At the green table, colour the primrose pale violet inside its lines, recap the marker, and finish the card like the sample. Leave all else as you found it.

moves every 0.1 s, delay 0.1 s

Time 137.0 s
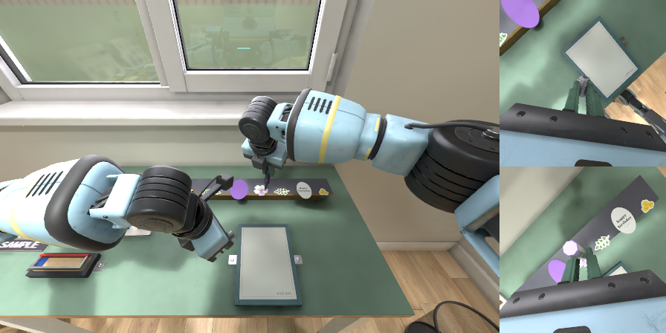C540 R516596355517594530587500450014e571541296 L488602302531593522557500418013e395557283

R500500498
R498500499
R496500500
R496501502
R495501504
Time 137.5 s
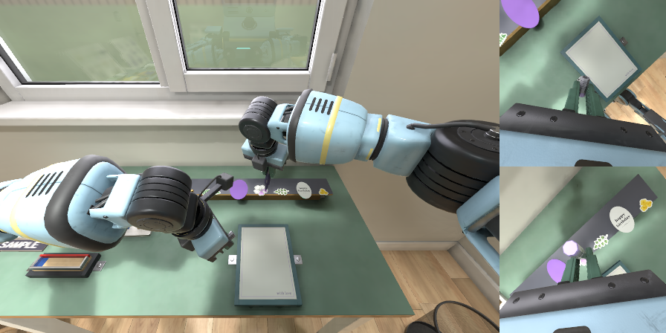C540 R516596355517594530587500450014e570541296 L488602302531593522557500418013e394557283

R494500505
R496498504
R498497502
R499497503
R498499505
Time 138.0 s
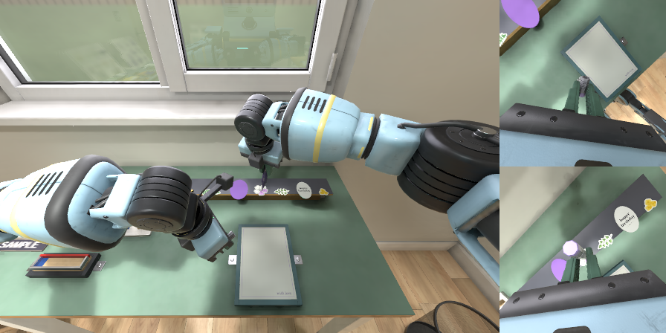C540 R514595356517594530587500450014e568541296 L488602302531593522557500418013e395557283

R498502504
R499504502
R501503504
R501501507
R501500508
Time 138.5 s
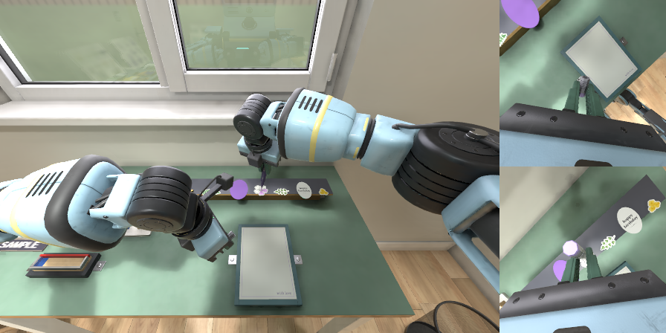C540 R513596358517594530587500450014e566542297 L488602303531593522557500418013e395557283

R501500506
R502501504
R502501502
R503500500
R502500498
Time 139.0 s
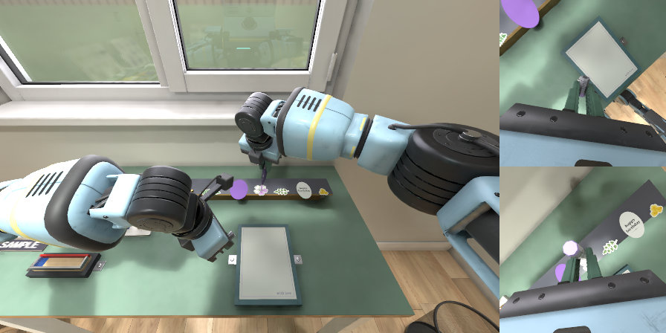C540 R514596361517594530587500450014e565542297 L488602302531593522557500418013e395557283

R500500496
R499500495
R501500498
R504500502
R505501503
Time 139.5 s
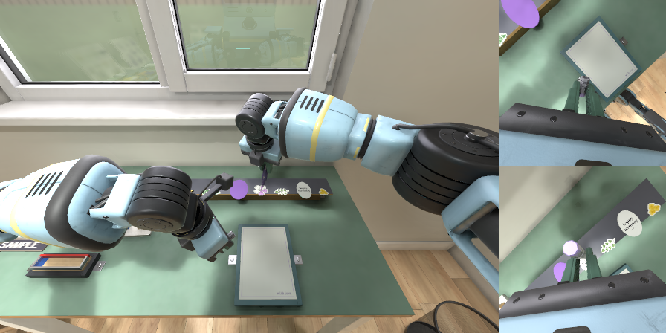C540 R514596359517594530587500450014e566542297 L488602302531593522557500418013e395557283

R503501501
R501500499
R500500497
R499500497
R497501497
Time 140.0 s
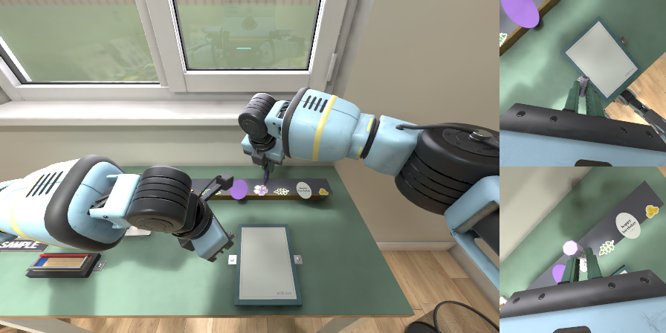C540 R516596359517594530587500450014e567542296 L488602302531593522557500418013e395557283

R494501496
R493500496
R495498497
R497497499
R496498500e496496500
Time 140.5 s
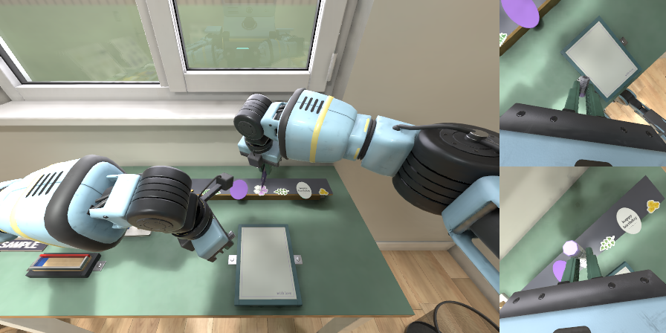C540 R513595358517594530587500450014e566542296 L488602302531593522557500418013e395557283

R495499500e494495500
R496501499
R498503500
R496504501
R493501503
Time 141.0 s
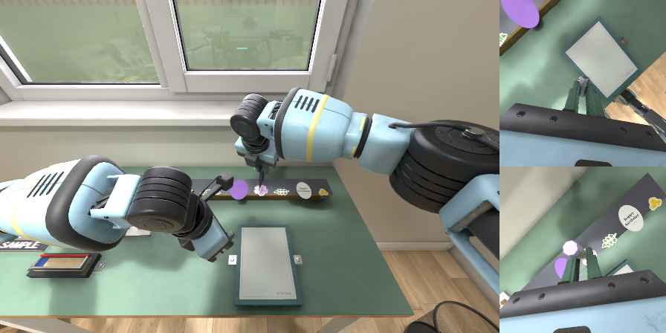C540 R511596358517594530587500450014e564541297 L488602303531593522557500418013e395557283

R493501503
R496501503
R498501503
R498500503
R500500502
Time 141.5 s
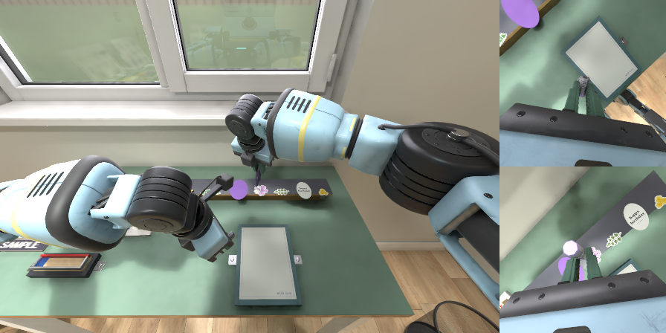C540 R509596359517594529587500450014e561542296 L488602303531593522557500418013e394557283

R502500501
R505500499
R506501497
R503501500
R499500504
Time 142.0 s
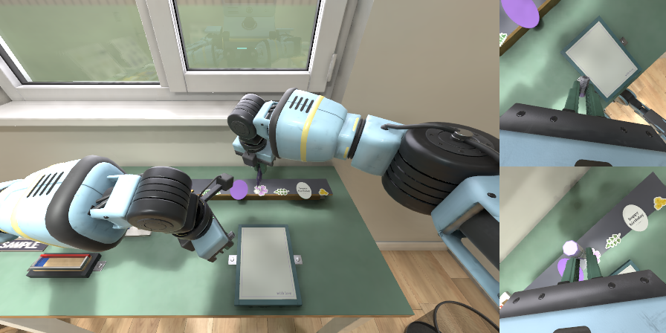C540 R510596359517594530587500450014e562542297 L488602303531593522557500418013e394557283

R498500506
R499501504
R502501501
R503500500
R503500499
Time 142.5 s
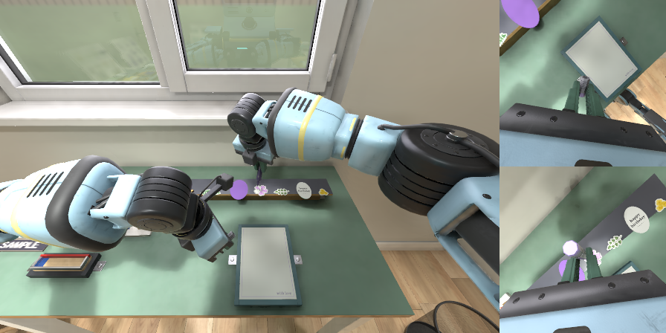C540 R510596360517594530587500450014e561542297 L488602303531593522557500418013e395557283

R502500496
R502500493
R502500492
R502498495
R500497498
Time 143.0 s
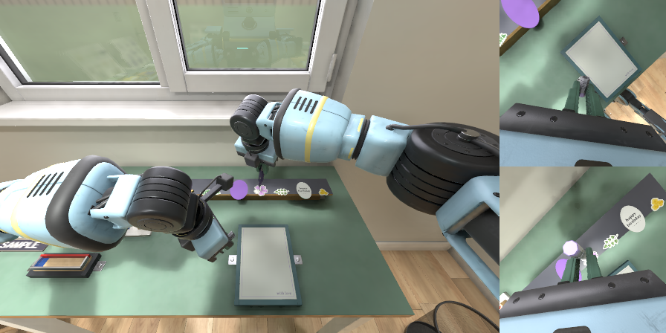C540 R511596358517594530587500450014e564542297 L488602303531593522557500418013e395557283

R499498497
R499499495
R500499496
hold
hold
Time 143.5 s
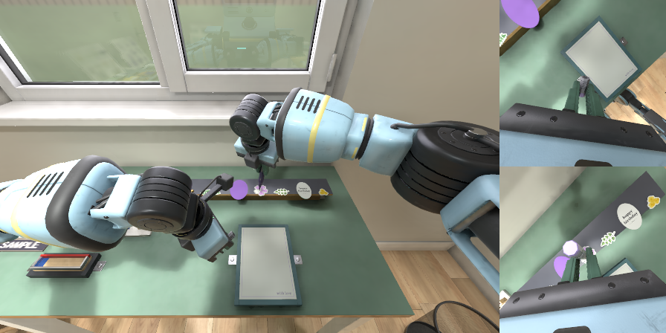C540 R511595356517594530587500450014e565541296 L488602303531593522557500418013e394557283

hold
R500502500
R499504499
R497504497
R496501495
R496500494
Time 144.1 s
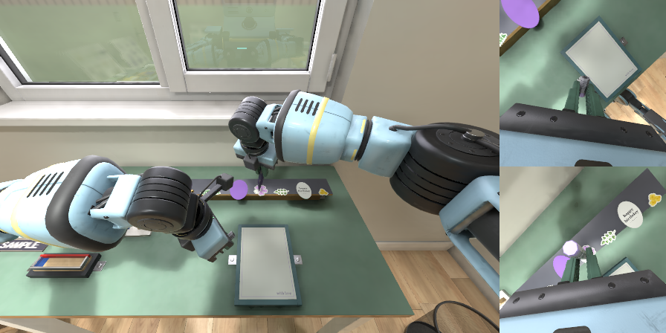C540 R511596355517594530587500450014e565542297 L488602303531593522557500418013e394557283

R496500496
R497501499
R497501500
R498500501
R499500503
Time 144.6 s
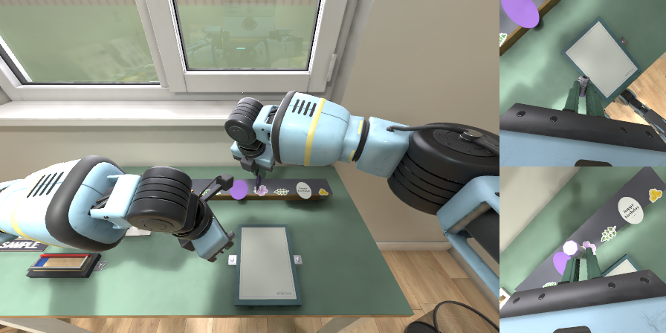C540 R509596354517594530587500450014e564542297 L488602303531593522557500418013e395557283

R502500504
R504501504
R501501502
R496500500
R495500500
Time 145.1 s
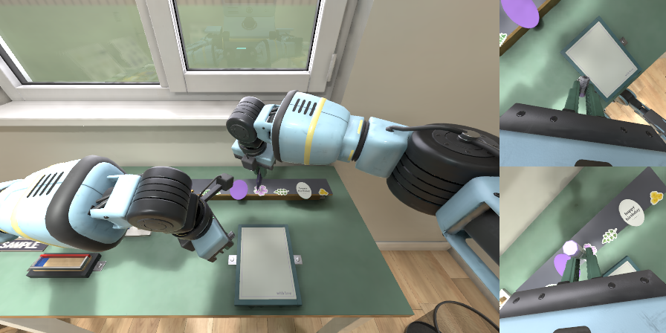C540 R509596355517594530587500450014e564542297 L488602303531593522557500418013e394557283

R497500502
hold
R501501502
R503501502
R505500502
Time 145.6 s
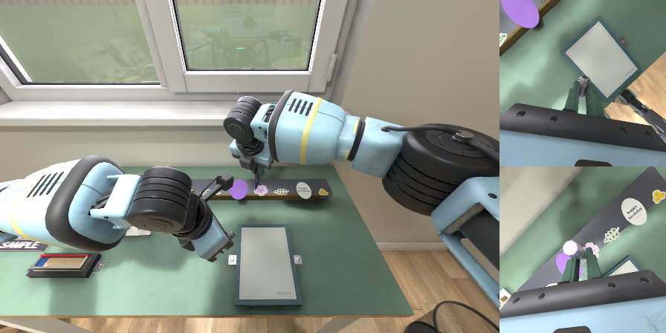C540 R508596356517594530587500450014e563542297 L488602303531593522557500418013e395557283

R507500501e506496500
R507500500
R505498499
R503496498
R504493492
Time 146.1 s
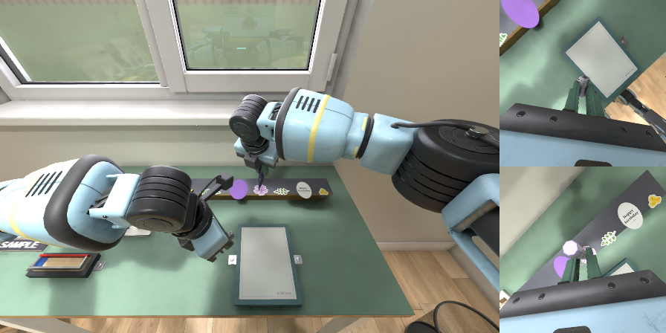C540 R511595356517594530587500450014e565541296 L488602302531593522557500418013e395557283

R506490485
R507489483
R507491484
R505494489
R502497495
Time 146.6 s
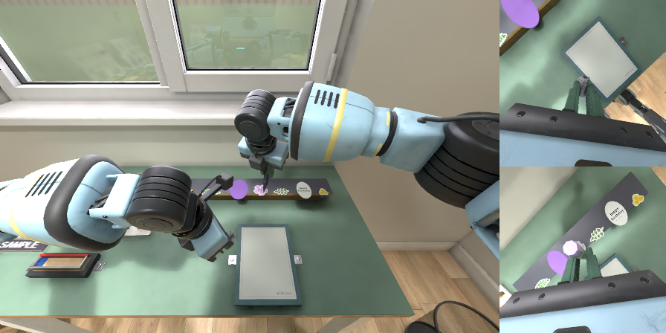C540 R514590349517594530587500450014e572538296 L488602302531593522557500418013e394557283

R501498498
hold
hold
hold
R500500493495504505500 L503498503
R501500485488507510500 L507496505
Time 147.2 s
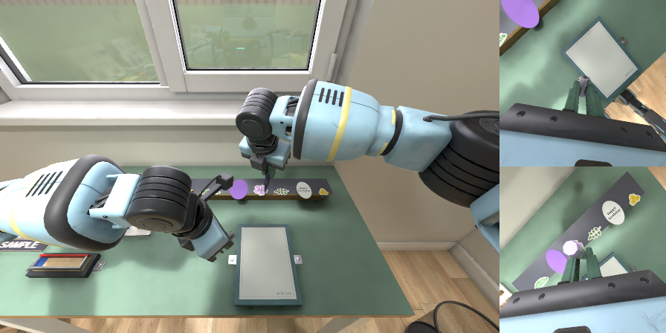C540 R515590348517594530587500450014e573538296 L488602302531593522557500418013e395557283

R502500479483510515500e517506498 L509496506
R501500474480512519500 L509496506
R500498472478513520500 L508496506
R500497472477513520500 L508496506
R500496473477513520500
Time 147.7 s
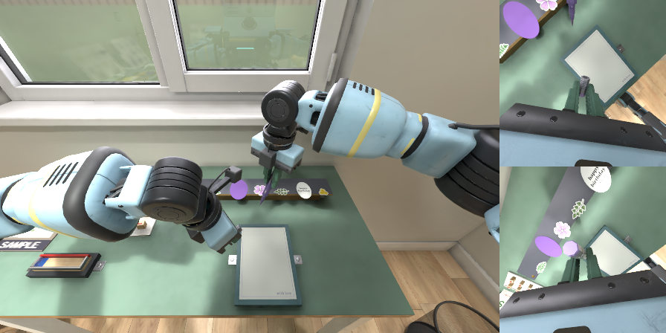C540 R515589336492600499575505434014e583543294 L492600306531593522557500418013e399556286

R499496474478512520500
R496497476482510517500 L500500500
R492500478486508513500
R488504482492505507500
R487506487
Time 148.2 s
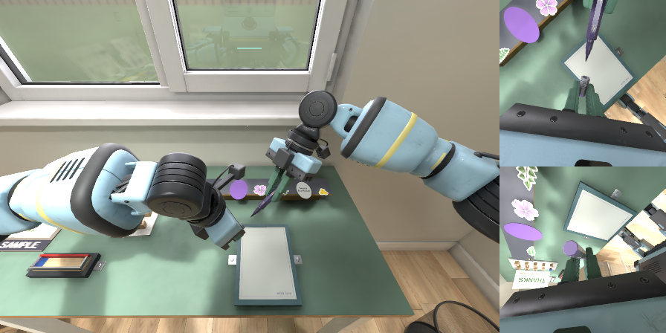C540 R513588323458586470559501419014e594554291 L493599306531593522557500418013e400556286

R489504492
R494503496
R498501498500500501500
hold
hold
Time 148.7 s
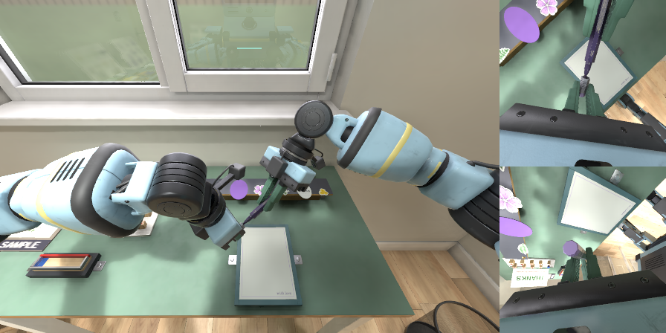C540 R509590319455584469558500418014e594557290 L493599306531593522557500418013e400556286

hold
L502497503496500506500
L505494505493500510500
L507494504494500508500
L505497502
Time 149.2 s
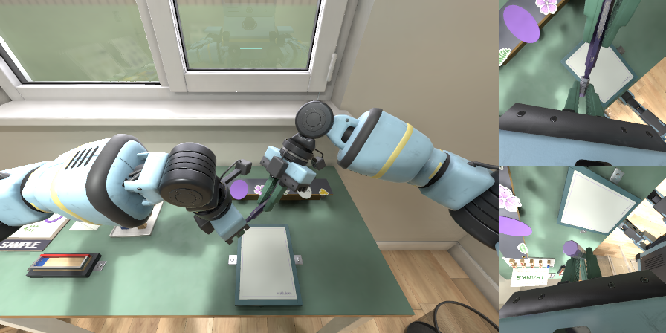C540 R509590319455584469558500418014e594557290 L494598308524596517557500418013e405553289

L502499501
L501501502
L502502501
R500500500 L502502501501500500500
L502501501502500498500
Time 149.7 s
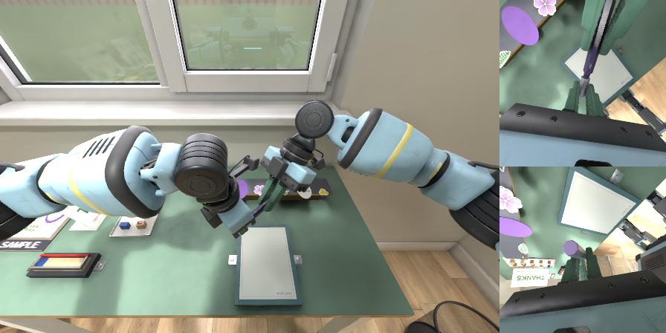C540 R509590319456584469557500418014e594557290 L496598308521597515557500418013e408552290

L502500501503500495500
L502500502504500494500e490502496
L502500502504500494500
L502499501503500496500
hold
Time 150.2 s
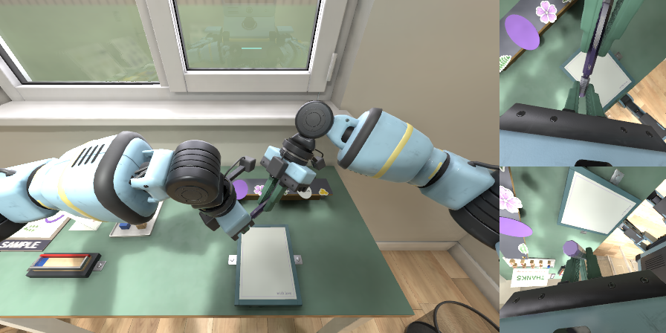C540 R509590319455584469557500418014e594557290 L497598309529594520557500418013e405554289

L500500500
hold
hold
L504499503
L507497505500500499500
R500500500 L509495506
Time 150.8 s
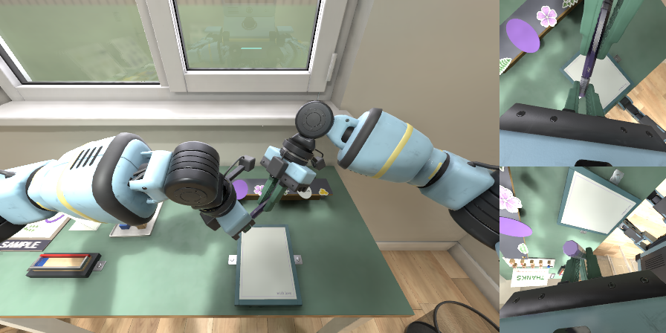C540 R509590319455584469557500418014e594557290 L498597310530593521557500418013e405554289

L509495507
L508495506
L506496503
R494502495499499501500 L501499500
L497501497
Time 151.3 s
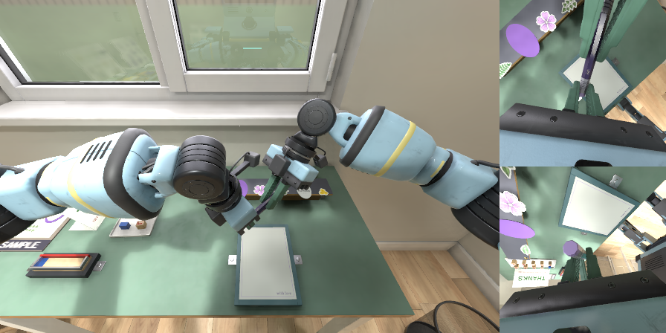C540 R511589320456584469557500418014e595556290 L500596311530593520558500418013e407553290

L495502497
L495502497
hold
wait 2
L500500500
R501499501500500500531 L501500501
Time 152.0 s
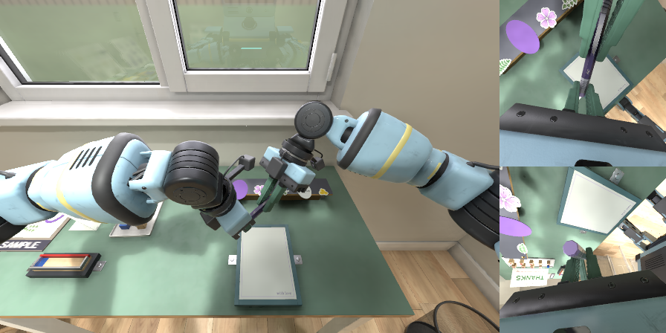C540 R509590318455584469558500418014e594557290 L498597310531593521557500418013e405554289

hold
hold
hold
R500498500
R500484500e499489502
